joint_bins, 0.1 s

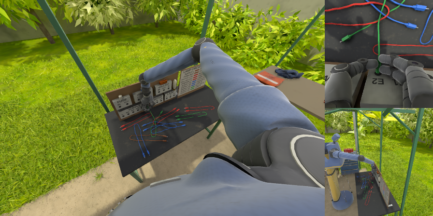R joints 90 27 -123 86 -55 0 51, 829 -186 89, 4 1 -100, -13 99 0, 1, tips 0 -13 159, 15 8 161, -15 12 161. Torso joints 917. Base. Head -23 49. Camera 130 -37 909, 60 -26 -76, -40 -92 0

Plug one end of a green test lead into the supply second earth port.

128 128 128 128 128 128 128 0 128 128 128 128 128 128 128 128 128 128 128 128 128 128 128
